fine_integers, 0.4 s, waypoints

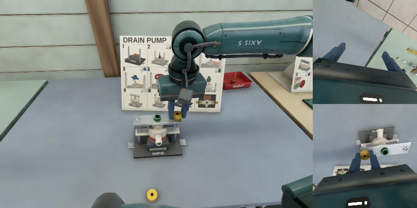R 393 -166 948, 0 1 -100, 11 99 1, 26. L 401 348 1014, 0 0 -100, 0 100 0, 110. Base. Head -16 42. Camera 110 -23 1265, 72 -20 -67, -27 -96 0
39342,-16551,94801,-1760,-31351,-82,2647,40136,34775,101429,-6,31410,-6,11000,0,0,0,-2741,7293

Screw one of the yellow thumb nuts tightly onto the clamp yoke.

39416,-16561,94814,-15242,-27459,-2,0,40151,34791,101423,-10,31414,-10,11000,10,-7,3,-2738,7293
